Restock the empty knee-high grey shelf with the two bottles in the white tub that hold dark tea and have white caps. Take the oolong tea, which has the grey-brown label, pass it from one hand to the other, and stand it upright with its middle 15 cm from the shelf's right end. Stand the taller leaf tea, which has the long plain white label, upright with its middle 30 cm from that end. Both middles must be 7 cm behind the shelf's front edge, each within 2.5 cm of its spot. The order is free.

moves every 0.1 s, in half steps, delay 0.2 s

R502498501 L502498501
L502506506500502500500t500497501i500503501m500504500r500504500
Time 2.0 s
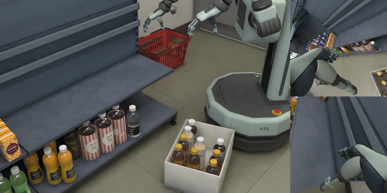C534 R508680667500600499400500500080t513490603i518589604m503590605r489590602e587590690 L553637552500600500600500500080t513510603i518411604m503411605r489410602e603579605

L501518510500506500500t500496501i500505501m500505500r500505500
L502538520500512500500t500495501m500505500r500505500e492502502
L501560531500518500500t500494501i500504501m500502500e494502502
L499578538498524501500t500487502i500507501m500504500e483508499
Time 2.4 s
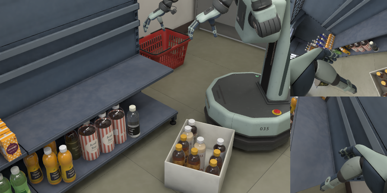C534 R508680668500600500400500500080t513490603i518589604m503590605r489590602e587590690 L553640553500600500600500497080t513507604i518415605m503414605r490414602e602580605

R501500502 L498590542500526500500t499500500i500501500m500501500e467516495
L494594543500528500500t500503499i500499499e455522488
L488594543500528500500t500506499i500496499
L485594540500528500500e458522473
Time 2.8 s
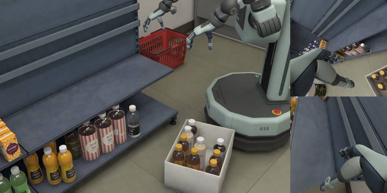C534 R508680668500600500400500500080t513490603i518589604m503590605r489590602e587590690 L552654560500600500598500482067t513499606i518420606m503417605r490415602e599581605

L485596540500528500500e462524463
L485594542501528502500
L485594542498528501500
L487594541498528501500
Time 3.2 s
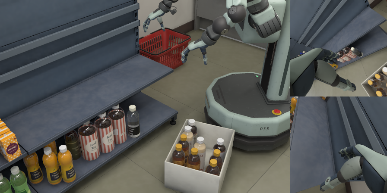C534 R508680668500600500400500500080t513490603i518589604m503590605r489590602e587590690 L549678570501600500591500459076t513505605i518416605m503417605r490415602e590586600

L490594543500528500500
L497594545500528500500
L501594546500528500500e442570486
L507592546501528502500e445574489
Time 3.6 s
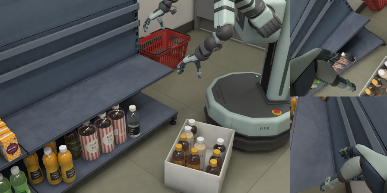C534 R508681668500600500400500500080t513490603i518589604m503590605r489590602e587590690 L546698578501600500581499441076t513505605i518416605m503417605r490415602e578596594

L512592547501528502500
L514592548500528500500
L518592547500528500500
L520594544498526501500
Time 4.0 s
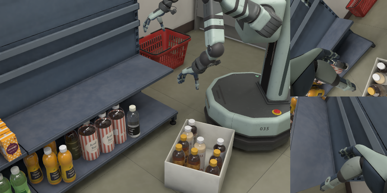C534 R508681668500600500400500500080t513490603i518589604m503590605r489590602e587590690 L548716587500600500569500428076t513505605i518416605m503417605r490415602e566612591

L519594542498526501500
L518594539500524500500
L517596535500518500500e482594510
L513596530501510502500
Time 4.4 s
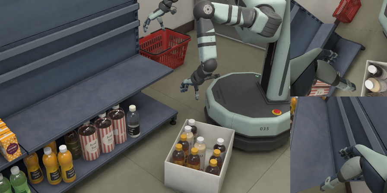C534 R508681668500600500400500500080t513490603i518589604m503590605r489590602e587590690 L551736596500600500553500415076t513505605i518416605m503417605r490415602e559629592

L507596525
L505586515
L502572508
L501552504
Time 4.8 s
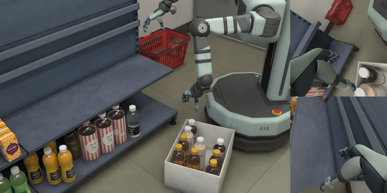C534 R508681668500600500400500500080t513490603i518589604m503590605r489590602e587590690 L554757603500600500545500411076t513505605i518416605m503417605r490415602e557648592

L501534502
L500516500
hold
L500500500
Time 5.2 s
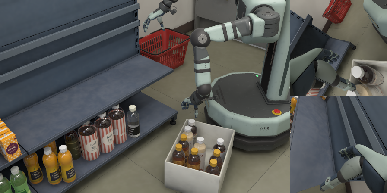C534 R508680668500600500400500500080t513490603i518589604m503590605r489590602e587590690 L554770604500600500546500411076t513505605i518416605m503417605r490415602e558659591

hold
Li500501500
L502504501t500497500i500504500m500504500r500504500
L503516503t500496500i500505500m500505500r500505500
L505536503t500496500i500505500m500505500r500505500
L507554504t500496500i500505500m500505500r500505500
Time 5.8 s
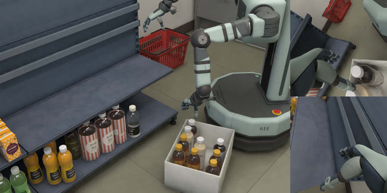C534 R508680668500600500400500500080t513490603i518589604m503590605r489590602e587590690 L554771604500600500546500411074t513504605i518418605m503417605r490416602e558661591

L507558504t500496500i500505500m500505500r500505500
L507550504t500496500i500505500m500505500r500505500
L507538502t500496500i500505500m500505500r500505500
L505526503500498500500t500497500i500505500m500505500r500505500
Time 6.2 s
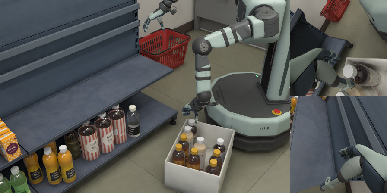C534 R508681668500600500400500500080t513490603i518589604m503590605r489590602e587590690 L555780605500600500546500411064t513500605i518423605m503423605r490422602e560670590

L502514501t500496500i500505500m500505500r500505500
Li500505500m500505500r500505500
Lt500496500i500505500m500505500r500505500
Lt500497500i500505500m500505500r500505500
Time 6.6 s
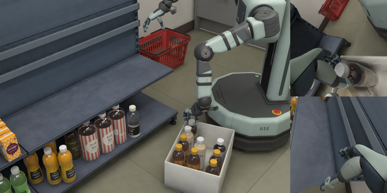C534 R508681668500600500400500500080t513490603i518589604m503590605r489590602e587590690 L556788605500600500547500411052t513495605i518430605m504430605r490429602e562676589

Lt500496500i500505500m500505500r500505500
Lt500496500i500505500m500505500r500505500
Lt500496500i500505500m500505500r500505500
Lt500495500i500505500m500505500r500505500
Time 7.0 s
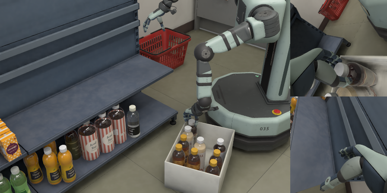C534 R508681668500600500400500500080t513490603i518589604m503590605r489590602e587590690 L556788605500600500547500411043t513491605i517436605m504435605r490434602e562676589

Lt500495500i500505500m500505500r500505500
Lt500495500i500505500m500503500r500505500
Lt500495500i500505500m500499500r500505500
Lt500494499i500503499m500502499r500506500
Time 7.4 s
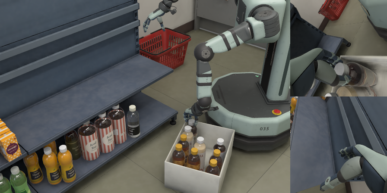C534 R508681668500600500400500500080t513490603i518589604m503590605r489590602e587590690 L556788605500600500547500411032t513486605i517442605m504441605r490440602e562676589

Lt501484496i500507497m500505498
Lt501482496i500510497m500507498
Lt501483496
Lt500483496i499511497m500508498r500501500
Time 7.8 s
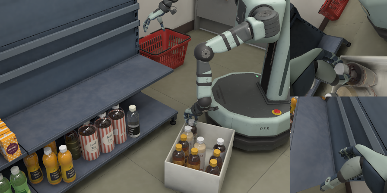C534 R508681668500600500400500500080t513490603i518589604m503590605r489590602e587590690 L556788605500600500546500411029t513484605i518443605m504441605r490447602e562676589

Lr500501500
hold
Lt501483496
hold
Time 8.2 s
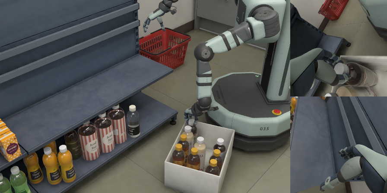C534 R508681668500600500400500500080t513490603i518589604m503590605r489590602e587590690 L556788605500600500546500411027t513483604i518444605m503442605r490448602e562676589

hold
hold
R503500497496500499500 L500484500
R505504494489500499500 L500466500
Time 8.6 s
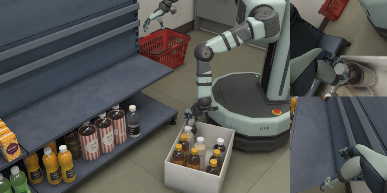C534 R508681668500600500400500500080t513490603i518589604m503590605r489590602e587590690 L556788605500600500547500411027t513483604i517444605m503442605r490449602e562676589

R507510489481500499500 L499444502t501481495i500511497m501508497
R512514484473498500500 L501422502t501483496
R515518479468498499500 L501402502t501480495
R514518477466498498500 L501390502t501478494i499513496m500509497
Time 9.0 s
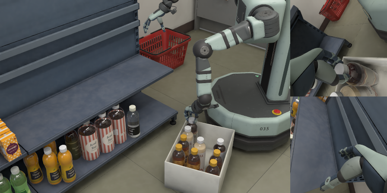C534 R509682666500600492400500500080t513490603i518589604m503590605r489590602e586590693 L556782605500600500547500411027t513483604i518444605m503442606r490449602e560670590

R514520477464498498500 L501384502t501475492i499514495m500510496
R514520477464498498500 L501382502e495400526
R513520475464498498500 L501384502t502474492i499515495m501511496r500502500e504402526
R513520475464498498500 L499386502m501512496e511400524
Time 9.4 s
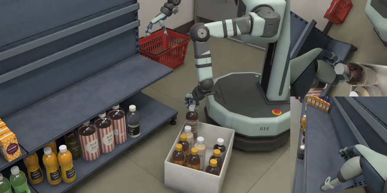C534 R511685661502596472400501498080t513490603i518589604m503590605r489590602e581593703 L556763605500600500547500412027t513483604i518445605m503442605r490449602e557651593

R513520475464498498500 L493386504e520396525
R513520475464498498500 L485388507499498498500r500504499e529400529
R515522475464498498500 L479402508499488498500
R515522475462498499500 L474414510500476500500
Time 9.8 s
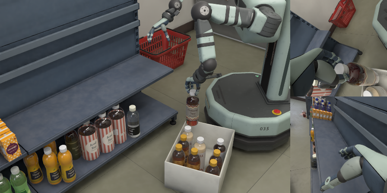C534 R514690654504583445400502496080t513490603i518589604m503590605r489590602e575599713 L555736605500600500546500411026t513483605i518445605m503442606r490449602e559629598

R513522475464498498500 L470426511500466500500
R513522475464498498500 L464432513500462500500e543436537
R513522475464498498500 L461434516501462502500e548434527
R515522473464498498500 L459434516501462502500e556432521
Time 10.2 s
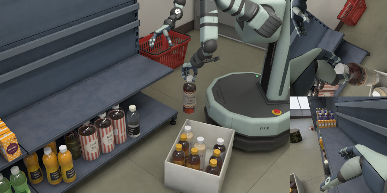C534 R516694649505568427400502494080t513490603i518589604m503590605r489590602e568611721 L551720607500600500557500418026t513483605i518445605m503443606r489451602e566611606

R513520473464500498500 L459436516500462500500e560436520
R513522473463500496500 L459436516500462500500e561444521
R513522473464498498500 L459436516500460500500e561450521
R515524473464498498500 L459436516500460500500e560458520
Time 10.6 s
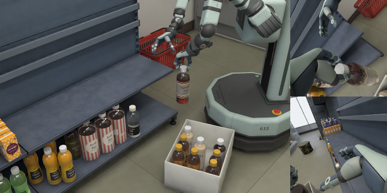C534 R519698642507544411400502492080t513490603i518589604m503590605r489590602e562627726 L541706611500600500579500439026t513483605i518445605m503443606r489451602e578597611

R515522473464498498500 L459436516500462500500e555466515
R513520473466498498500 L460438514501464502500e547472509
R512518476470498498500 L466446512499468502500e537480504
R511514480477500501500 L474456510500474500500e525486501
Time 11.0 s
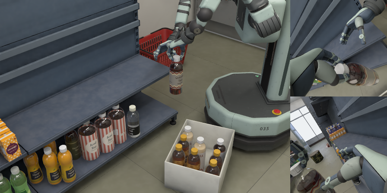C534 R522703636509519402400501491080t513490603i518589604m503590605r489590602e559646725 L532693614501600500593499464026t513483605i518445605m503443606r489451602e591587615

R507508488484500501500 L481468508500482500500e515492495
R506506492489500499500 L489478505500488500500e507496494
L497486503
Lt500473491
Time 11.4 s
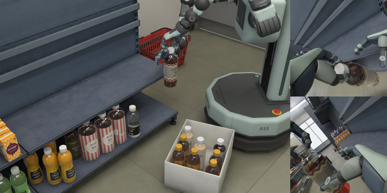C534 R523705632510502401401500490080t513490603i518589604m503590605r489590602e559660722 L526684616500600500598500483026t513483605i518445605m503443606r489451602e597584615

L502496499
hold
hold
hold
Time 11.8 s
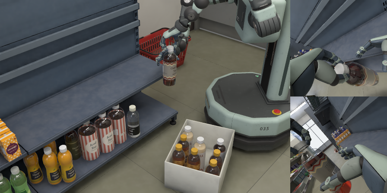C534 R524706631510499401401500490080t513490603i518589604m503590605r489590602e559662722 L525683617500600500599500485026t513483605i518445605m503443606r489451602e598583615

hold
R502496499 L504494499
hold
hold
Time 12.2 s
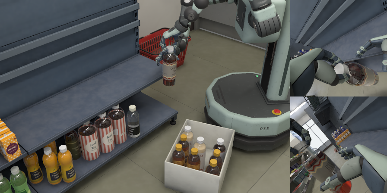C534 R524706631510500401401500490080t513490603i518589604m503590605r489590602e559662722 L525683617500600500599500485026t513483605i518445605m503443606r489451602e598583615

hold
R503498489
R505498475
R506498457
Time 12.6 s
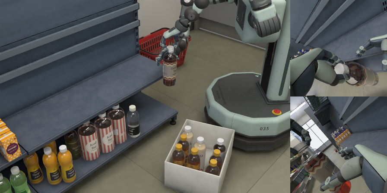C534 R524706631510500401401500490080t513490603i518589604m503590605r489590602e559662722 L525683617500600500599500485026t513483605i518445605m503442606r489451602e598583615

R508500443
R508500443
R507500454
R505498467
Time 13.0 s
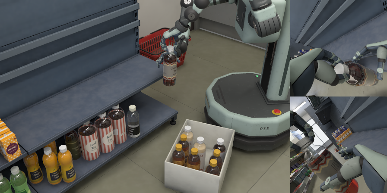C534 R524705624510500401401500490080t513490603i518589604m503590605r489590602e558663716 L525683617500600500599500485026t513483605i518445605m503442606r489451602e598583615

R504498478
hold
hold
hold
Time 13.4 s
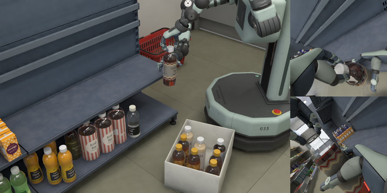C534 R525706615510499401401500490080t513490603i518589604m503590605r489590602e558664711 L525683617500600500599500485026t513483605i518445605m503442606r489451602e598583615

Rt500503501i500497501m500497500r500497500
Rt500505501i500495501m500495500r500495500
Rm500495500
R502498499t500504500i500495500m500495500r500495500
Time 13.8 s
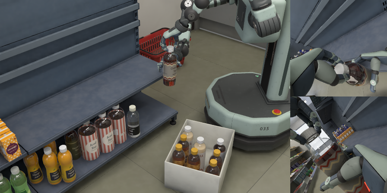C534 R525706615510500401401500490080t513490603i518589604m503589605r489589602e558664710 L525683617500600500599500485026t513483605i518445605m503442606r489451602e598583615

Rt500505500i500495500m500495500r500495500
Rt500505500i500495500m500495500r500495500
Rt500506500i500495500m500495500r500495500
Rt500506500i500495500m500495500r500495500
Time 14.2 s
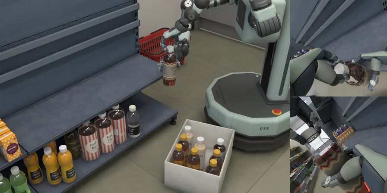C534 R525706615510500401401500490073t513496604i518581605m503583605r490583602e558664710 L525683617500600500599500485026t513483605i518445605m503442606r489451602e598583615

Rt500506500i500495500m500495500r500495500
Rt500506500i500495500m500495500r500495500
Rt500501500i500501500m500495500r500495500
Ri500501500m500495500r500501500
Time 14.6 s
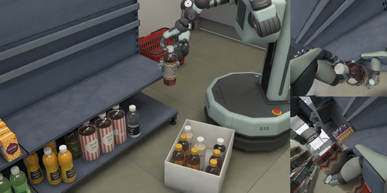C534 R525706615510500401401500490061t513502604i518576605m503577605r490577602e558664710 L525683617500600500599499485026t513483605i518445605m503442606r489451602e598583615

Rt500511500i500494500m500498500r500499500
Rt501522499i500488500m500497500r500498500
Rt501530496i500484499m500494499r500496500
Rm500493499
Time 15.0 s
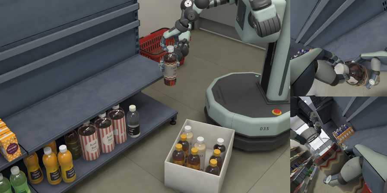C534 R525706615510500401401500490060t513503604i518576605m503574605r490576602e558664710 L525683617501600500599499485026t513483605i518445605m503442606r489451602e598583615

Ri499483499m500491499r500495500
hold
Rm500491499r500495500
Rt502526496
